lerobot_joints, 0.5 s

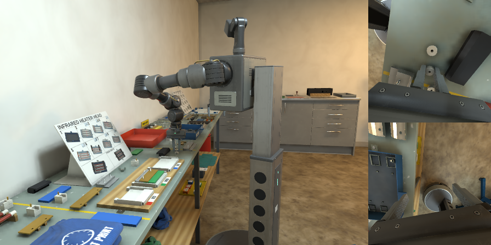R joints 112 65 -127 118 -70 0 9, 411 -443 148, 0 0 -100, -75 -66 0, 110. L joints 84 14 -118 114 -64 -17 126, 391 120 16, 0 0 -100, 87 49 0, 21. Torso joints 835. Base. Camera -497 1322 461, 56 -81 -18, -83 -56 -2
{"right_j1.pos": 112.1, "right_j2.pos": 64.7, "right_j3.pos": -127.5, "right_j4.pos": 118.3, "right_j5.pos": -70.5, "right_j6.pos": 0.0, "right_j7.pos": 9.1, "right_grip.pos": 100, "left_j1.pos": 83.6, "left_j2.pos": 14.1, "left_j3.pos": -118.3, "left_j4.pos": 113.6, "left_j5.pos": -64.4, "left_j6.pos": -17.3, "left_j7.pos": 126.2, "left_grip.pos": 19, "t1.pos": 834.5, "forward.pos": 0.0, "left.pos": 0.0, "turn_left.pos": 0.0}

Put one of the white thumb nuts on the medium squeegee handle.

{"right_j1.pos": 111.9, "right_j2.pos": 64.4, "right_j3.pos": -127.4, "right_j4.pos": 118.4, "right_j5.pos": -70.4, "right_j6.pos": -0.1, "right_j7.pos": 9.4, "right_grip.pos": 100, "left_j1.pos": 94.6, "left_j2.pos": 22.5, "left_j3.pos": -114.6, "left_j4.pos": 127.7, "left_j5.pos": -68.9, "left_j6.pos": -10.0, "left_j7.pos": 141.9, "left_grip.pos": 11, "t1.pos": 835.3, "forward.pos": 0.1, "left.pos": 0.0, "turn_left.pos": 0.0}
